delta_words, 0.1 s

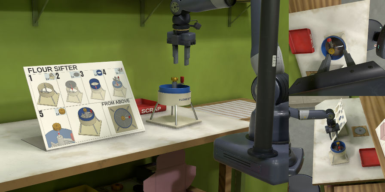R 151 146 1745, 3 99 15, 77 7 -64, 42. Base. Camera 408, 0 16 99, 100 -1 0

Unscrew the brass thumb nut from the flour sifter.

R left 5 down 3 away 3 tipnear 1 cw 9 tipleft 3 B500500500
